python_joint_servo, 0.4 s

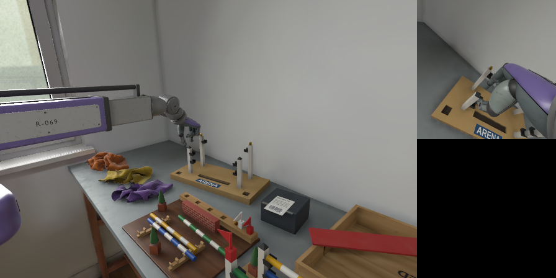R joints 4 87 132 8 -44 -3, 792 -7 183, 10 10 -99, 99 -4 10, 12, tips 15 26 122, 15 70 123, 6 35 83, -8 31 77, -18 32 68. Torso joints 706. Base. Camera 26 -688 512, 76 57 -30, 59 -81 -4
arm.servo_j([0.063, 1.510, 0.132, 0.144, -0.771, -0.054])
arm.gripper.move(0.012)
arm.move_thumb(0.015, 0.026, 0.122)
arm.move_index(0.015, 0.070, 0.123)
arm.move_middle(0.006, 0.035, 0.083)
arm.move_ring(-0.008, 0.031, 0.077)
arm.move_little(-0.018, 0.032, 0.068)
torso.move(0.706)
base.move(0.000, 0.000, 0.000)

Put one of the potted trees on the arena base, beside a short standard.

arm.servo_j([0.063, 1.515, 0.132, 0.145, -0.776, -0.054])
arm.gripper.move(0.016)
arm.move_thumb(0.015, 0.021, 0.123)
arm.move_index(0.015, 0.076, 0.123)
arm.move_middle(0.006, 0.039, 0.091)
arm.move_ring(-0.009, 0.032, 0.077)
arm.move_little(-0.018, 0.032, 0.071)
